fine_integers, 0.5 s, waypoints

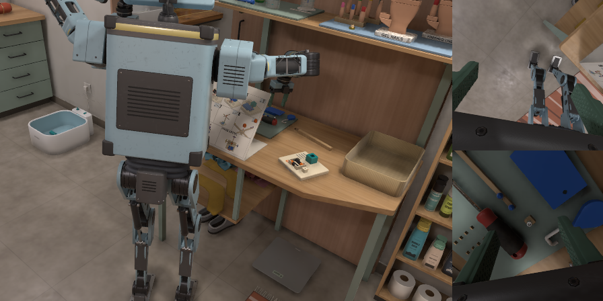R 514 -445 92, -2 10 -99, 51 -85 -10, 69. L 380 261 357, 0 0 -100, 0 -100 0, 110. Base. Camera -1281 -305 900, 85 4 -53, 10 -99 8
51428,-44534,9243,-29273,-8033,-104,6918,37980,26122,35736,31415,-3,-21,11000,0,0,0

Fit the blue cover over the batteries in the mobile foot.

58186,-43285,10074,-27364,-15556,24,6918,37955,26133,35762,31406,-4,-14,11000,2,-4,4
